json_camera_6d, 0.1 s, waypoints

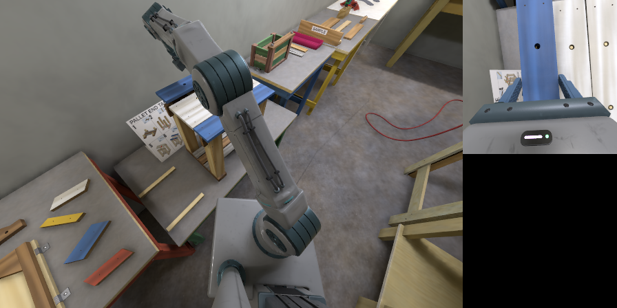R -144 -339 661, 31 21 93, 71 60 -37, 76. Base. Camera 819, 0 -53 -85
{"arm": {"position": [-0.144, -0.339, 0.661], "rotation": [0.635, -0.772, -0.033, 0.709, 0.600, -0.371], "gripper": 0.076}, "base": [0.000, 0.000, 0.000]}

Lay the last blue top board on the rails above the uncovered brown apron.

{"arm": {"position": [-0.144, -0.332, 0.669], "rotation": [0.635, -0.772, -0.033, 0.710, 0.599, -0.370], "gripper": 0.066}, "base": [0.000, 0.000, 0.000]}
